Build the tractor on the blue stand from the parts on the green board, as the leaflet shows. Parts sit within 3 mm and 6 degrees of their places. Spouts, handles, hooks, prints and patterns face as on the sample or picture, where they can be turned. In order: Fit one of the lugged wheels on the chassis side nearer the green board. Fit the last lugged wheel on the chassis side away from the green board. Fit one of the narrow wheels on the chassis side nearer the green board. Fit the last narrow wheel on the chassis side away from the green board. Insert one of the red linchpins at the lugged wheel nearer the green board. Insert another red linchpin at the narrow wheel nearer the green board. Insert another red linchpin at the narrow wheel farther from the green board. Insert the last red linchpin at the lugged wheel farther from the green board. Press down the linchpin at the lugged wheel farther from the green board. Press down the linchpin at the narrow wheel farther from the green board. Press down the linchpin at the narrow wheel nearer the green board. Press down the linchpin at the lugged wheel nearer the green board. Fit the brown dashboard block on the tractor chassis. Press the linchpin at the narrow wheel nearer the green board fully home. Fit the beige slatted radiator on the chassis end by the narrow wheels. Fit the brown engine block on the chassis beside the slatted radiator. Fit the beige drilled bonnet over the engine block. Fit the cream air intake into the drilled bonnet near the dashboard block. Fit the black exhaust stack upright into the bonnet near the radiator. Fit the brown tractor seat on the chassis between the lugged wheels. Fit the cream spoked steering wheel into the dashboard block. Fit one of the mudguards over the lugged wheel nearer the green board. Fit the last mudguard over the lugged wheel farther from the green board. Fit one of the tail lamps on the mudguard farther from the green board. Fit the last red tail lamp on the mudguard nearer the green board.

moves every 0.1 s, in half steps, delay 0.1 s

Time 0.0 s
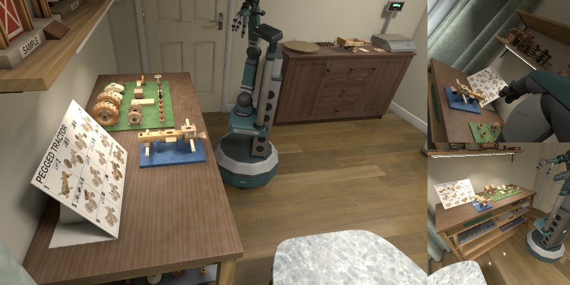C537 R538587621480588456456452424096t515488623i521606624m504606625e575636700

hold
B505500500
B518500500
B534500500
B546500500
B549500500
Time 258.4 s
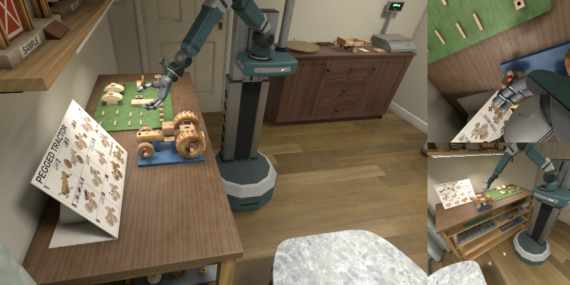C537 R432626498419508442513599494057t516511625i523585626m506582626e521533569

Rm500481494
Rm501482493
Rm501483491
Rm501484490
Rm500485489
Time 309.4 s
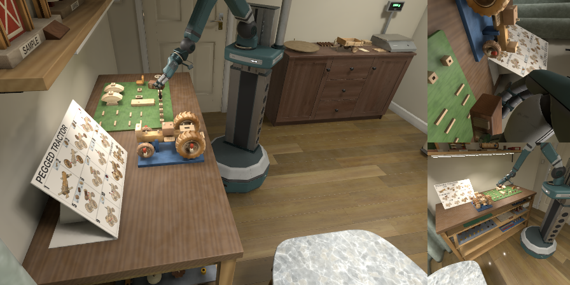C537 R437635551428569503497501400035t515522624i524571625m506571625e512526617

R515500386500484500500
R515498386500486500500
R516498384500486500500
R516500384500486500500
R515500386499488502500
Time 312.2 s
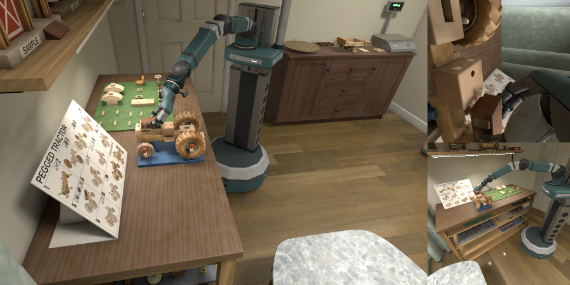C537 R445639473429568481526501404035t515522624i524571625m506571625e512571583

R502526501
R500520500500500500500
R500516500
R500514500
hold
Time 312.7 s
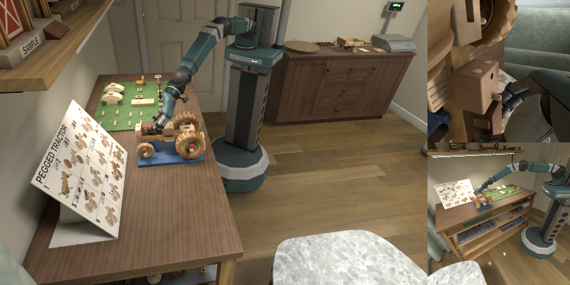C537 R445645474429567480526500404035t515522624i524571625m506571625e512574583

hold
hold
hold
R500504500
R500508500
R499510502
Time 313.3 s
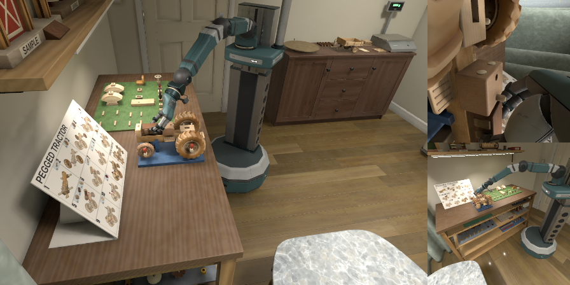C537 R445646474429567480526500404035t515522624i524571625m506571625e512575583

R499510502
R497508501
R497508501499500502500
R497508501
hold
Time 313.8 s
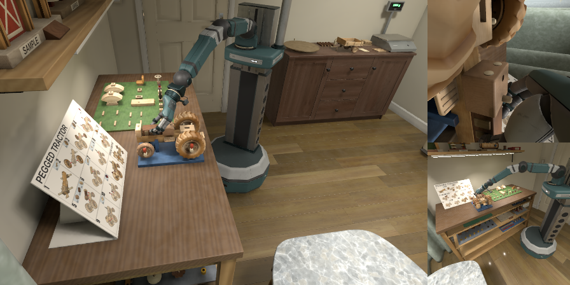C537 R445648474428567480527500404035t514522624i524571625m506571625e512576582

R500506500
R500506500
R500502500
R499498502
hold
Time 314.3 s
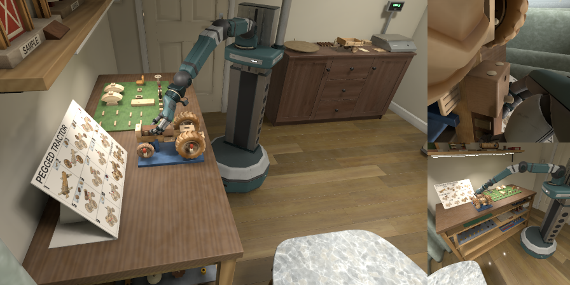C537 R445648474428567480527499404035t514522624i524571625m506571625e512576582

R500498500
hold
hold
hold
hold
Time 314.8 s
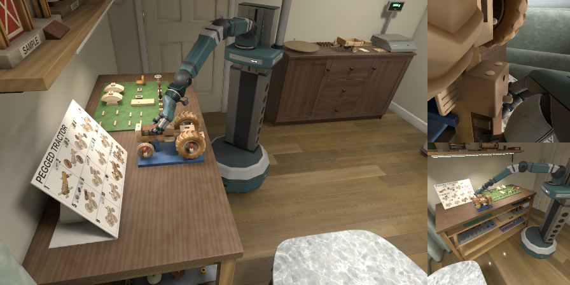C537 R445648474428567480527499404035t515521624i524571625m506571625e512576583

Rt503523494i499487497m500490497
hold
hold
hold
hold
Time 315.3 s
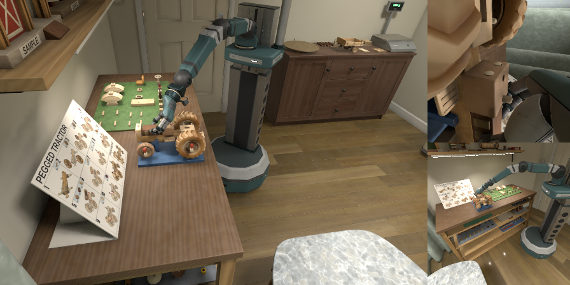C537 R445648474428567480527499404035t515521624i524571625m506571625e512576583

hold
Rt502515497i499492498m500493498
Rt500504500i500498500m500498500
Rt500499500i500502500m500502500
Rt500497500i500504500m500504500
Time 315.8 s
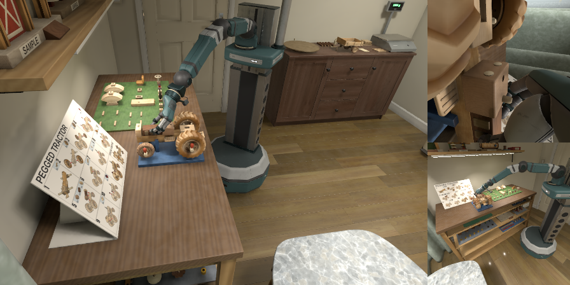C537 R445648474428567480527499404036t515521624i525571625m506571625e512576582

Rt500494500i500507500m500507500
Rt500494500i499507500m500507500
Rt500496500i499504500
Rt500499500m500502500
R500494500
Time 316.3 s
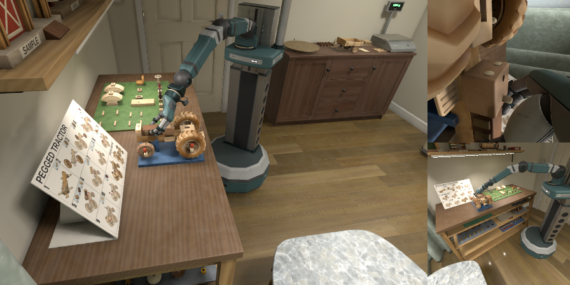C537 R445648474428567480527499404050t515514624i524579625m506579625e512576583

R500472500
R497450505499502497500
R493442517498506495500
R487450534497512489500
R480470555494520481500
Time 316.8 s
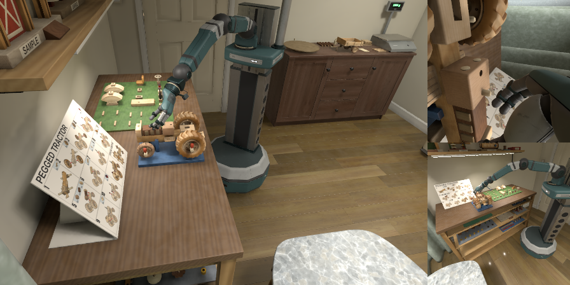C537 R444640475429568481525498403050t515514624i524579625m506580625e512569584

R473490569493526474500
R469500576493528474500
R469502576493528474500
R469502576492530473500
R469502576491530475500
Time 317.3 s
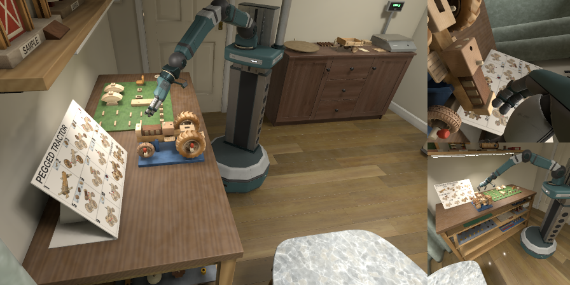C537 R438636493441580490502489401050t515514624i524579625m506580625e509554592

R469502576492530476500
R469502576492530476500
R470502575491530477500
R470504575491530477500
R468504574491532479500
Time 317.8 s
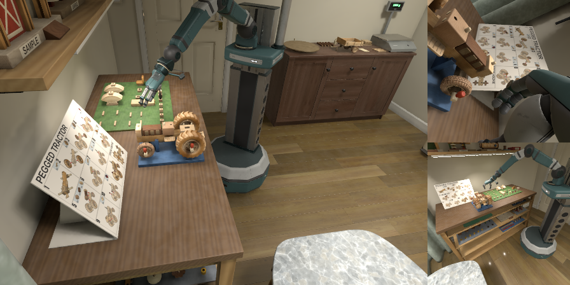C537 R432637512459591497472484405050t515514624i524579625m506580625e506546600

R468502574491532479500
R470504575491532479500
R471504573491532479500
R471504573490532481500
R471502573490532481500
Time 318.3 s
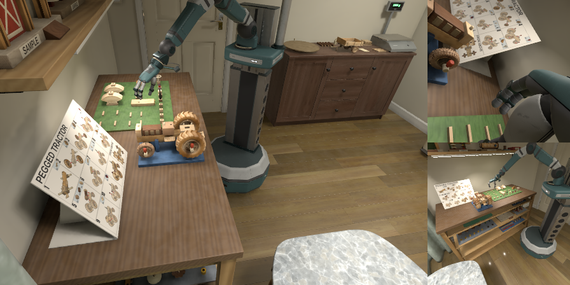C537 R425639531476597497443484419050t515514624i524579625m506580625e502540608

R473504574490532481500
R473504574489534483500
R471504573489534483500
R471504573489534483500
R474504572489532483500
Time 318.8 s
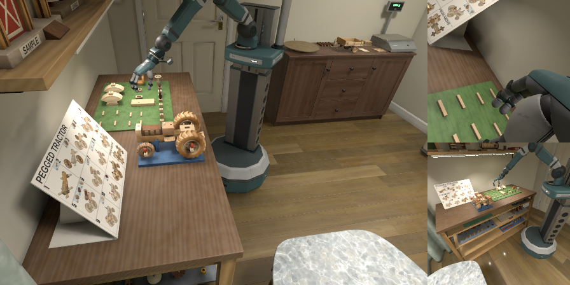C537 R418640550491599491420488442050t515514624i524579625m506580625e499537616

R474504572490532485500
R474506572490534485500
R474510570490534485500
R476522567489532487500
R479538557489526490500
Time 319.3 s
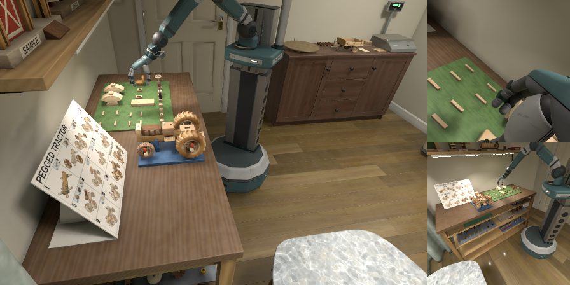C537 R412641568502598482405496470050t515514624i524579625m506580625e496535623

R486560536495516493500
R493570517
R497562505500502500500
R499544502
R501522503
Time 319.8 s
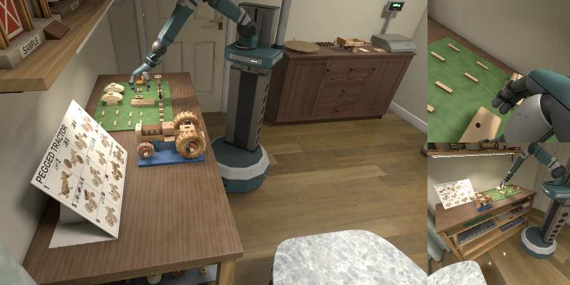C537 R409655575504597477401500483050t515514624i524579625m506580625e490542624

hold
hold
R500500500
Rt500497501i500505500m500501500
Rt500483500i500520497m500512499
Rt498467495i499532493m499526496
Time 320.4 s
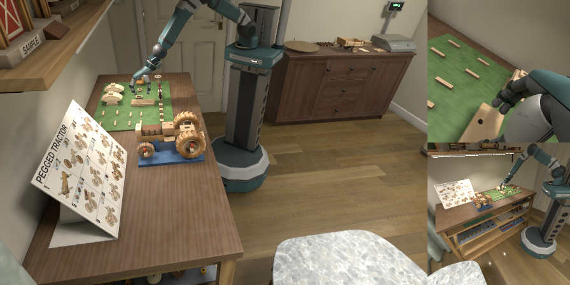C537 R409658576504597477401500483052t515513625i524580625m506580625e489544623

Rt499460486i498538486m498542487
Rt499467483i498531484m498538484
Ri498519488
Rt501492493m499511493
Rt501496496
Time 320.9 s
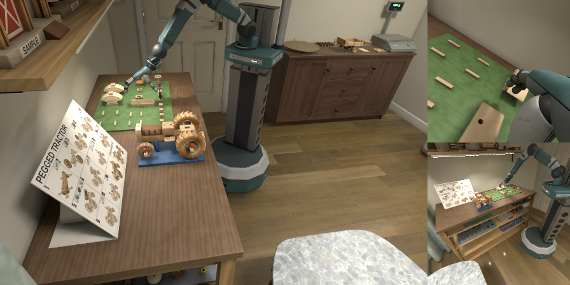C537 R409658576504597477401500483096t514469612i522625611m504624612e489544623

Rt501501501i500498502m500498502
R500510500t501503502i500498501m500498501
R501524498t500501501i500499501
R501532498t500504502i500497502m500498501
R500528500t500499500i500500501m500500501
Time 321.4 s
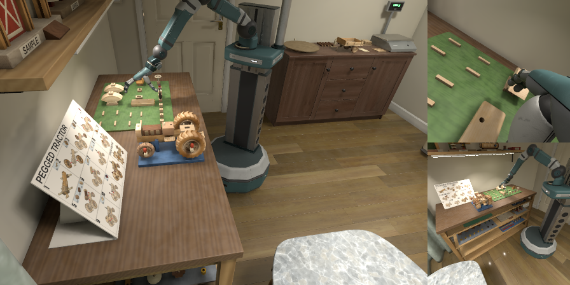C537 R410661575504597477401500483096t515466609i521627609m504628610e488545623

R502518501t500503502i500498501m500499501
Rt500499499i500501500
R500500500
Ri500501500
hold
R500510500
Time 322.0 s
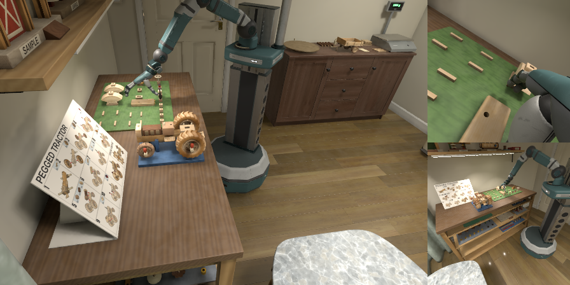C537 R410665575504597477401500483096t515467609i521627610m504627611e487548622

R498524499
R498532499
R500532500
R502526501
R500520500
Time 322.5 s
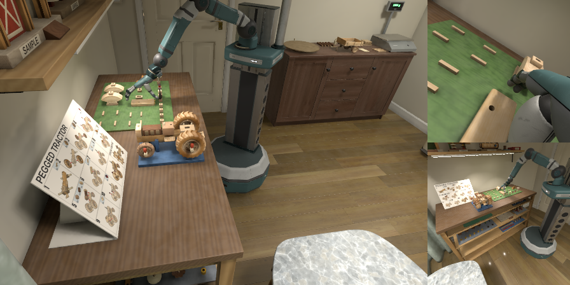C537 R410671575504597477401500483096t515467609i521627610m504627611e485552621

R500514500
hold
hold
hold
Rt500503503i500493505m500496504
hold
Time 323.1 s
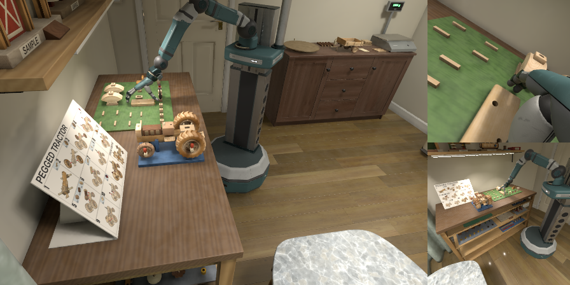C537 R410674575504597477401500483096t515467609i521627610m504627611e484554621

Rt500503504i500494505m500495504
Rt500503503i500495504m500495504
Ri500495504m500495504
Rt500503501i500494504m500495503
Rt500503501i500493504m500495503
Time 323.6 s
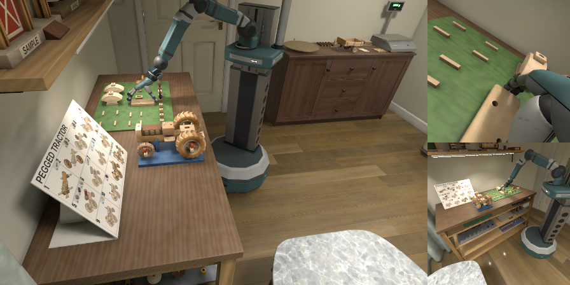C537 R410674575504597477401500483096t515472614i521618617m504620617e484554621

R500500500t500504503i500498501m500495504
Rt500501501m500496503
Rt500499499m500495503
Rt500502501i500496502m500499500
Rt499509504i500491504m500496501
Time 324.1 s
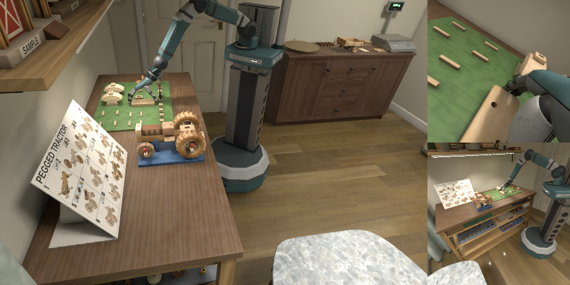C537 R409673575504597477401500483096t516474615i521616619m504615621e484554621

Rt499515506i500487505m500494501
Rt499517506i500485505m500492501
hold
Ri499485505
hold
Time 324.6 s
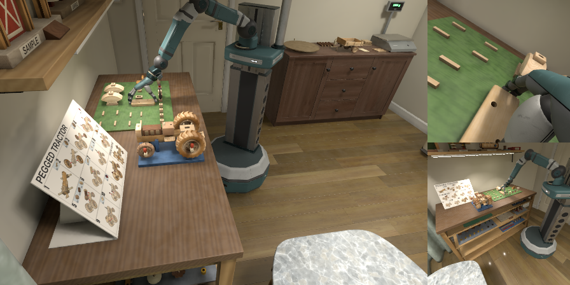C537 R410673575504597477401500483096t516477617i521615619m504614621e484554621

hold
R500496500
R500482500
R499460502
R499432502501500498500
R499412502505496498500
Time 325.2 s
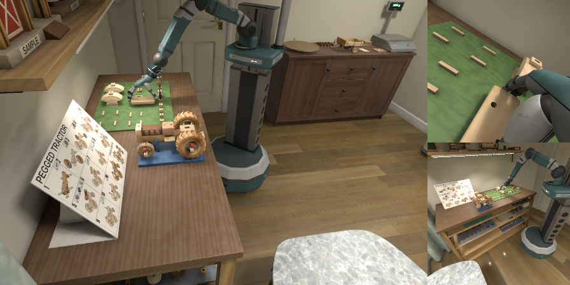C537 R409668575504597477401500483096t515477617i521615619m504614621e485551621

R502402505515484497500
R505406512527470496500
R507434517535458494500
R508466520541450490500
R506484519542444488500t499514505i500485505m501491502
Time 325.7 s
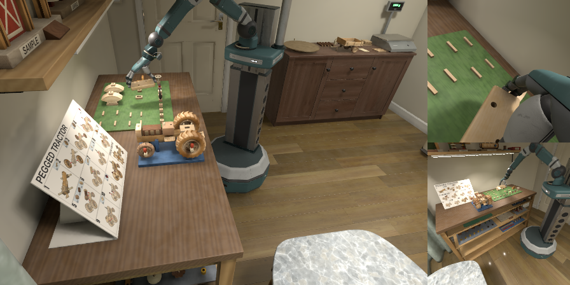C537 R411647579511599500408510461096t515477617i521615619m504614621e492538625

R507488522538442488500
R510490523534442486500
R510492523532440485500
R511492522529440484500
R510490523527438483500
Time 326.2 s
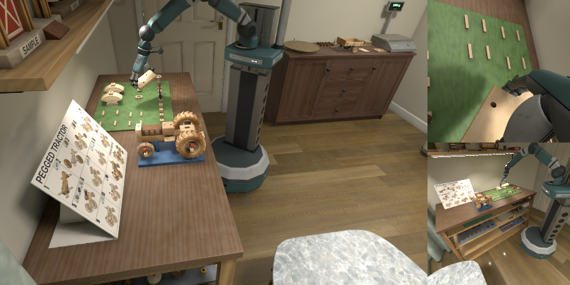C537 R413644587511592538442537427096t515477617i522614620m505614621e490541625

R512492524524438481500
R511492526522438480500
R511492526518436478500t500514505i498485505
R512490529515436476500
R514490530514438473500
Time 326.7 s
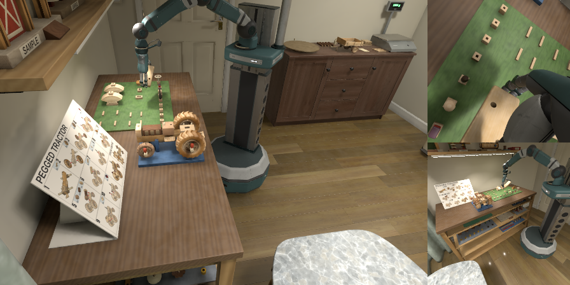C537 R416641594498581559497559419096t515477617i521614620m504614621e487546623

R512490529510438472500
R512490529506436471500
R512490529502438470500
R514488530501438469500
R513488532497440467500
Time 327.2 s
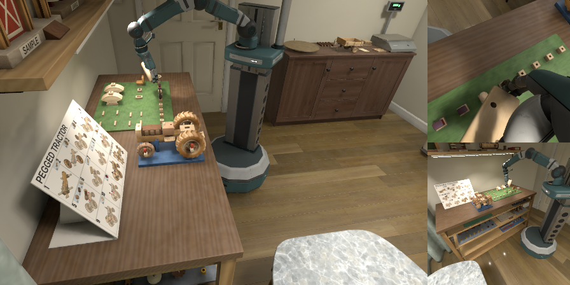C537 R419639602484580558554557438096t516477617i521614620m504613621e484551623

R510486532494442465500
R510486532490444463500
R510488532486444461500
R510486532485446460500t500513504
R508488531480450460500
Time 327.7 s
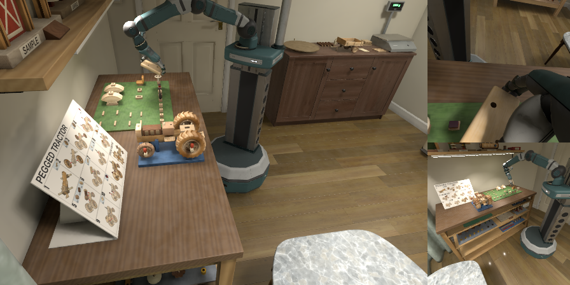C537 R421636611484590542593528475096t515477617i521614620m504613621e481556625

R507488526478456464500
R507492522482466470500
R504494514488478480500
R503498506494490490500
hold
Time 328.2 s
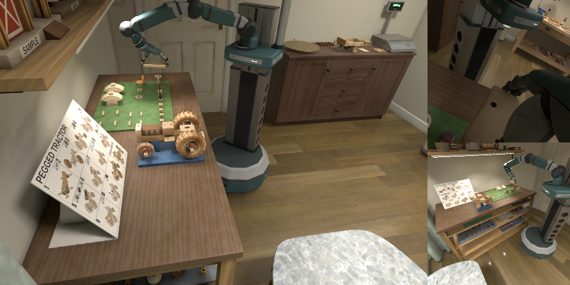C537 R423634616499597524600500504096t516477617i521614619m504614621e477562628

hold
Rt498512504m500491502
hold
hold
R501500498
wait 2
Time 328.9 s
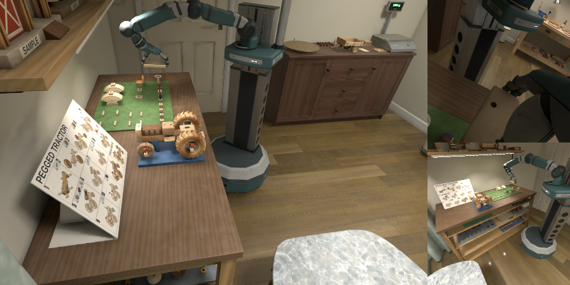C537 R423634616499597524600500504096t516477617i521614619m504614621e477562628

Rt497511504i500484505
hold
B500500501
B500500508
B500500520
B500500534
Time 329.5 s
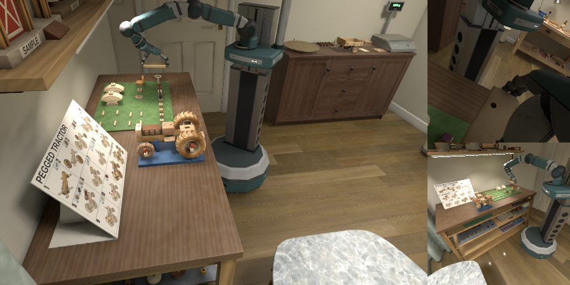C537 R424634615499597524600500505096t515476617i521613620m504613621e477562628

R502500496 B500500545
B500500555
Rt500512504m501491502 B500500564
B500500572
R504498497500498500500 B500500576
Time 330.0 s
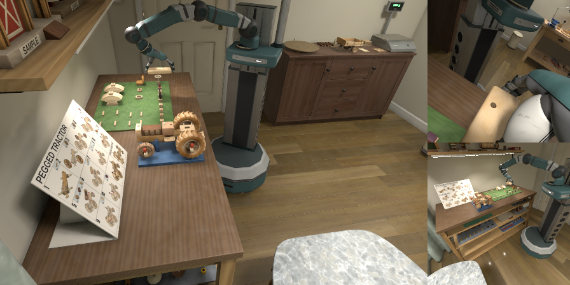C537 R435634592495597524598500522096t514476617i521613620m504613621e486563614

B500500578
B500500579
R500500500500500500500 B500500578
B500500575
B500500568
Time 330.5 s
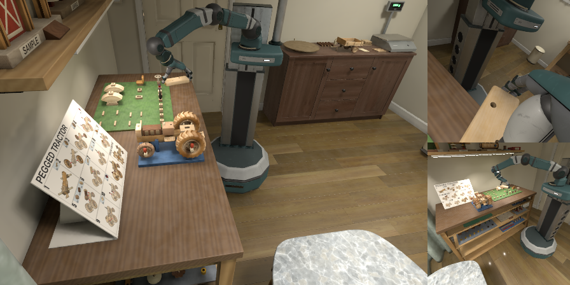C537 R462634560488597521587500549096t515477617i522614620m505613622e504562595

B500500560
R497498501 B500500551
R496498503t500511504i498485505m500491502 B500500539
R496500503 B500500527
B500500515
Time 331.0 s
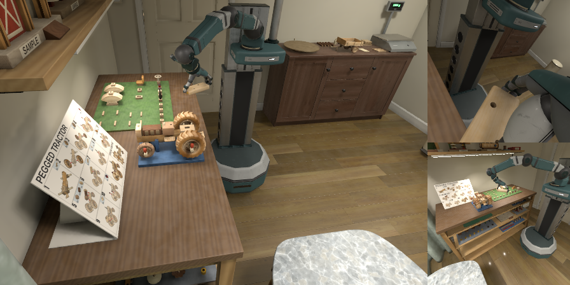C537 R487634542484597518575500566096t515477617i521614620m505613622e521563585

R496500503 B502500505
B507500500
B515500499
B524500499
B533500499
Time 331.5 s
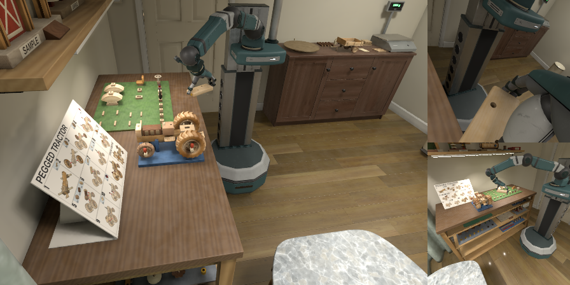C537 R490634538484597517574500568096t516476617i521614620m504613622e523562581

B541500499
Rt498511503 B547500499
B553500499
B559500500
B564500500
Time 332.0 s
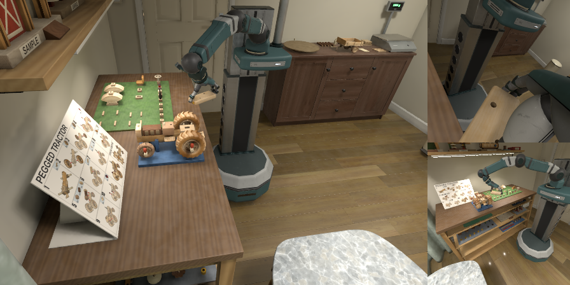C537 R494634516484597518574500568096t516477617i521614620m504613622e527562560

Rt497510503i500483505m501490502 B567500499
B570500499
B572500499
B573500500
B573500499
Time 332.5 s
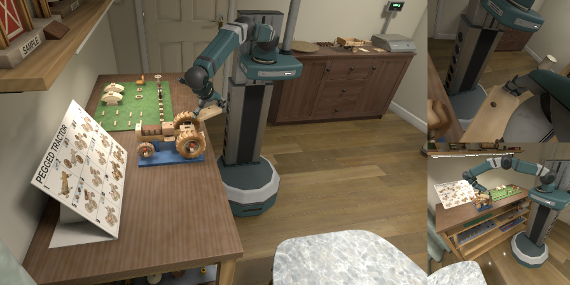C537 R500634481484597518574500567096t516478617i522614619m505614622e533562525

B572500499
B571500499
B567500500
B563500500
B557500499
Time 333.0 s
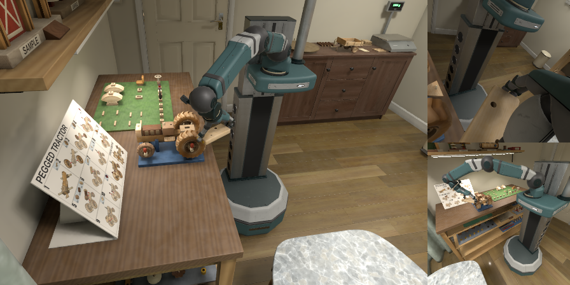C537 R507634444484597518574500567096t516478617i522614619m505614622e540562488

B552500499
B546500499
B539500500
B531500500
B523500500
